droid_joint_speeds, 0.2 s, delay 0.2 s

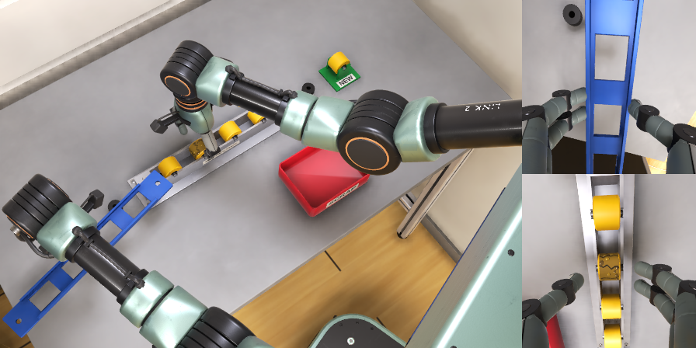R joints 44 -15 43 -11 -88 28, 619 -93 83, 0 -1 -100, 95 -30 0, 56, tips 0 -37 146, 12 35 146, -12 36 147. L joints 40 -2 59 2 -98 -2, 619 211 115, 0 -5 -100, -100 5 0, 41, tips 0 28 144, 12 -30 146, -12 -30 146. Torso joints 861. Base. Camera 205 308 1127, 24 -36 -90, -80 -60 3

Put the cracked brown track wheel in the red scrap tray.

[0.05, 0.05, -0.34, 0.05, 0.29, 0.02, 0.74, 0.000, 0.052, 0.000, 0.000, -0.055, -0.004, 0.000, -0.051, 0.000, 0.00, 0.00, -0.01, 0.00, 0.00, 0.00, 0.79, 0.000, 0.000, 0.000, 0.000, 0.000, 0.000, 0.000, 0.000, 0.000, 0.000, 0.000, 0.000, 0.00]
